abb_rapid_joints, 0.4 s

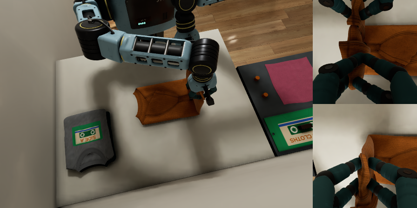R joints 113 1 -98 63 -62 85 -25, 496 78 184, 1 18 -98, -7 -98 -18, 3, tips 18 -9 130, 19 10 130, -19 9 130, -19 -10 132. L joints 125 34 -93 129 -83 89 -1, 381 71 196, 44 5 -90, -7 -99 -8, 0, tips 18 2 131, 19 -7 133, -19 -26 129, -19 -11 123. Torso joints 559. Base. Camera 710 -127 754, -35 6 -93, 27 96 -4
T_ROB_R: MoveAbsJ [112.7,1.2,-97.6,63.3,-62.2,84.9,-24.7], vmax, fine, tool0;
T_ROB_R: g_MoveTo 2.7;
T_ROB_R: Set_thumb [18.1,-8.6,130.5];
T_ROB_R: Set_index [18.6,10.3,130.1];
T_ROB_R: Set_middle [-18.6,8.5,130.2];
T_ROB_R: Set_ring [-18.6,-10.4,131.5];
T_ROB_L: MoveAbsJ [125.0,34.0,-93.3,128.7,-83.2,89.4,-1.3], vmax, fine, tool0;
T_ROB_L: g_MoveTo 0.0;
T_ROB_L: Set_thumb [18.2,2.1,130.9];
T_ROB_L: Set_index [18.6,-6.6,132.5];
T_ROB_L: Set_middle [-18.6,-26.3,129.5];
T_ROB_L: Set_ring [-18.6,-11.3,123.4];
Set_torso [558.7];
Set_base [0.0,0.0,0.0];

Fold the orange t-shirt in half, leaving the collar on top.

T_ROB_R: MoveAbsJ [112.1,-2.9,-97.2,58.5,-62.4,85.2,-27.1], vmax, fine, tool0;
T_ROB_R: g_MoveTo 0.0;
T_ROB_R: Set_thumb [18.2,19.9,112.1];
T_ROB_R: Set_index [18.6,-30.3,97.9];
T_ROB_R: Set_middle [-18.6,-30.6,98.8];
T_ROB_R: Set_ring [-18.6,31.4,97.6];
T_ROB_L: MoveAbsJ [125.7,36.9,-94.2,130.2,-83.1,89.6,-1.2], vmax, fine, tool0;
T_ROB_L: Set_thumb [18.3,-28.6,109.1];
T_ROB_L: Set_index [18.6,36.9,94.1];
T_ROB_L: Set_middle [-18.6,10.0,112.4];
T_ROB_L: Set_ring [-18.6,-35.0,100.4];
Set_base [-2.8,-1.4,-1.5];
